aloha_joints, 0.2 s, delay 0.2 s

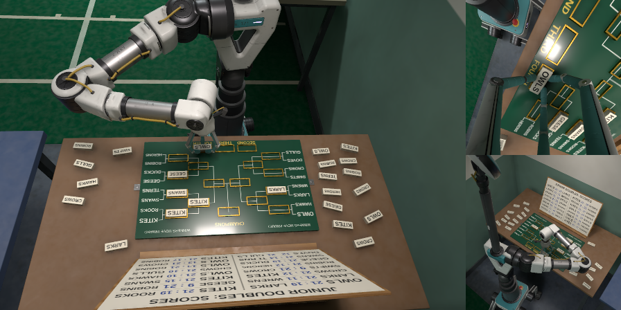R joints 76 64 -74 134 -97 95 -102, 346 -198 831, -1 -1 -100, 99 -16 -1, 26, tips 0 -23 200, 15 10 199, -15 10 199. Torso joints 270. Base. Camera 887 -286 1743, -47 18 -87, 23 97 8
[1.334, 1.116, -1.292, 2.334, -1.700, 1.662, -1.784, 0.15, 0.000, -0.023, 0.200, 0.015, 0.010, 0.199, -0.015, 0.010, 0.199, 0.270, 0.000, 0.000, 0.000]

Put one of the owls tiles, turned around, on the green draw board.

[1.330, 1.115, -1.295, 2.334, -1.706, 1.659, -1.784, 0.15, 0.000, -0.023, 0.200, 0.016, 0.010, 0.199, -0.016, 0.010, 0.200, 0.270, 0.000, 0.000, 0.000]
